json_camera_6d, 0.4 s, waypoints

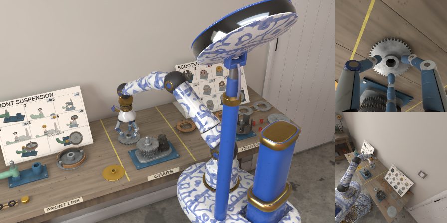R -201 108 1855, 1 83 56, 90 -25 35, 51, tips 0 -33 147, 29 17 147, -29 17 147. Base. Camera 1162, -2 -83 -56
{"arm": {"position": [-0.201, 0.108, 1.855], "rotation": [-0.430, -0.505, 0.749, 0.903, -0.252, 0.348], "gripper": 0.051, "thumb": [0.000, -0.033, 0.147], "index": [0.029, 0.017, 0.147], "middle": [-0.029, 0.017, 0.147]}, "base": [0.000, 0.000, 0.000]}

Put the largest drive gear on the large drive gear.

{"arm": {"position": [-0.201, 0.121, 1.863], "rotation": [-0.430, -0.506, 0.748, 0.903, -0.251, 0.349], "gripper": 0.039, "thumb": [0.000, -0.026, 0.147], "index": [0.024, 0.014, 0.147], "middle": [-0.024, 0.014, 0.146]}, "base": [0.000, 0.000, 0.000]}
